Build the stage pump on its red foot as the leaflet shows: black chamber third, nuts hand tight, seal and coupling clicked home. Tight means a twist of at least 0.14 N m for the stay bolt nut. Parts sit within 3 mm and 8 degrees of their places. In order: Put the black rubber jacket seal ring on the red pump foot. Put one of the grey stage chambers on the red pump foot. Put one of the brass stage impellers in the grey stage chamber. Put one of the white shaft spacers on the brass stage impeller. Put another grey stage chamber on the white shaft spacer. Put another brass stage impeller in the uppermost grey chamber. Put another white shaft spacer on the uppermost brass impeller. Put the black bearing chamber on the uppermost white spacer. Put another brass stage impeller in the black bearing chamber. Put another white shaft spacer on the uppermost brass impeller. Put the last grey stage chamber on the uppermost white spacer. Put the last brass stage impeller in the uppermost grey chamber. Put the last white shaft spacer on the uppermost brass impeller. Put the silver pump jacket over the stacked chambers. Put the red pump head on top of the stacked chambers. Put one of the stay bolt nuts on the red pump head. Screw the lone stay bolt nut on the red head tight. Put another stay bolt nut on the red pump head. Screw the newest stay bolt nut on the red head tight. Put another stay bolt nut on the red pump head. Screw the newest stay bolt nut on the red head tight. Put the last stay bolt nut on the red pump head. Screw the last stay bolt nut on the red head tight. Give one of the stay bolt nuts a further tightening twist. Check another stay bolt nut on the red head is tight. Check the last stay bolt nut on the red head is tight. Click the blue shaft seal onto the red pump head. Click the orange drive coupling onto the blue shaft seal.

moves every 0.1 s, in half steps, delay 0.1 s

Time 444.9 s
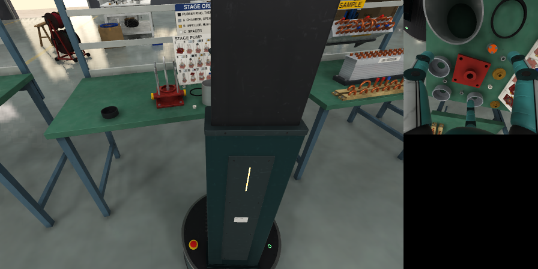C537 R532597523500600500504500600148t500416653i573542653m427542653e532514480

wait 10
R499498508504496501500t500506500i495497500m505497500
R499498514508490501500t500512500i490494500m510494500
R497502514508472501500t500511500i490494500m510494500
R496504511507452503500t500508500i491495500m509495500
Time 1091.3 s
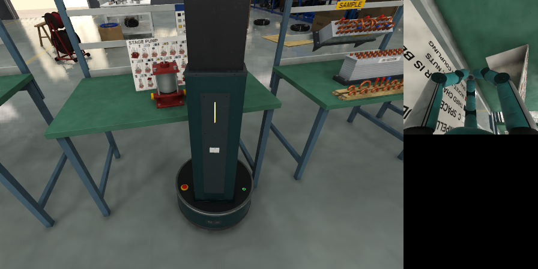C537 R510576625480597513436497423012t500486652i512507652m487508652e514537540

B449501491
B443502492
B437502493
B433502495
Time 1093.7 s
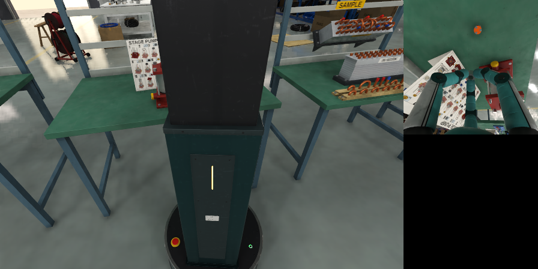C537 R506575538481597514435498424012t500486652i512507652m487508652e508537454

Rm512491493 B500500500
R487496495500496498500m512491493
R467494492502492498500m512491493
R436490484503486496500m512491493
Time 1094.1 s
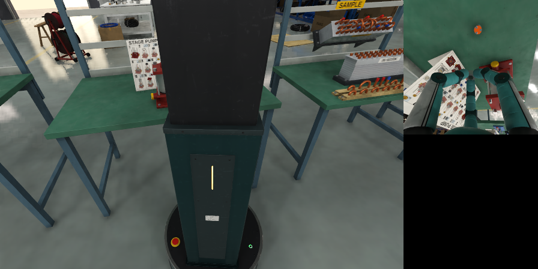C537 R505575538481597513436498423012t500486652i512507652m487508652e507537454

R407486476505480493500m512491493
R383482472506474491500m512491493
R374484468506470491500m512491493
R380492469506470491500m512491493
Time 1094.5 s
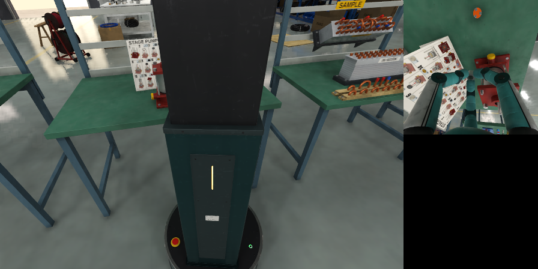C537 R487572534483598514447503415012t500486652i512507652m487508652e501539450

R391502471503474493500m512491493
R423514479501482496500m513491492
R455522489500488498500t500509496m513491492
R482518497m512491493
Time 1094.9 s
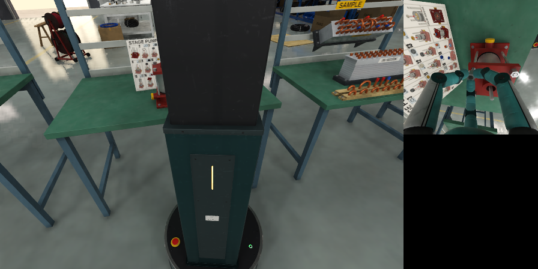C537 R464572529487598514464509407012t500486652i512507652m487508652e492538448

Rm512491493
Rm512491492
Rm512491492
Rm512491492
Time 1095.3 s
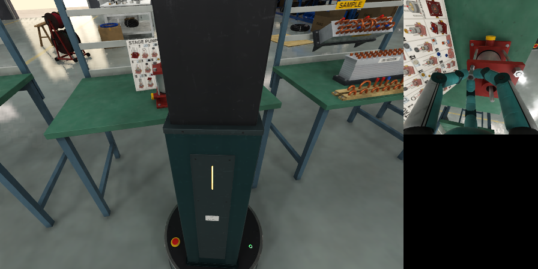C537 R462575528487598514466509406012t500486652i512507652m487508652e492539447

R502506500502500500500m512491493
R504514503m512491493
R504520503502500500500m512491493
R502518500m512491493
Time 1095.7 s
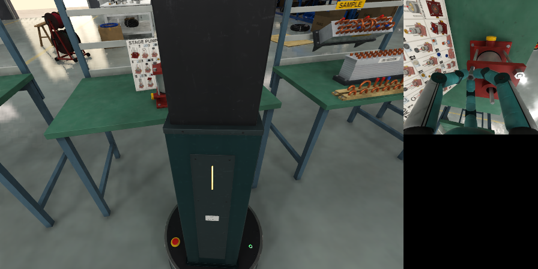C537 R462576529486598515466509406012t500486652i512507652m487508652e492539446

R500514498m512491493
R500510500m512491493
R500506500m512491493
Rm512491493
